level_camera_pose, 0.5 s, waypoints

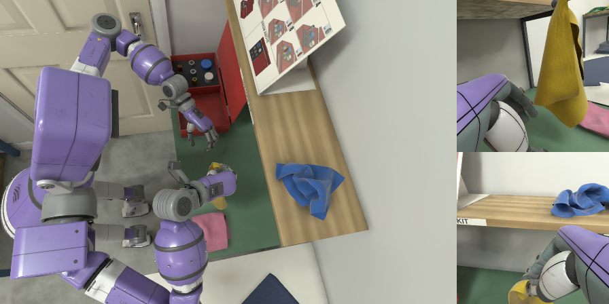R 64 757 234, 9 82 57, 99 -14 4, 0, tips 13 42 124, 22 51 126, 4 52 127, -13 47 122. L -3 931 378, 3 83 -55, -89 28 37, 46, tips 15 -16 124, 21 -77 125, 4 -78 125, -12 -78 121. Base. Camera 1113, 10 93 36, 99 -11 0
R516689309509582557599486504000t500500500i500500500m500500500r500500500 L499733345503583445411528537046t500500500i500500500m500500500r500500500 B500500500

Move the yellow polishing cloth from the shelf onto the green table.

R517690308522581554597485484000t507540476i496474486m501485491 L498732342498573432403516520046
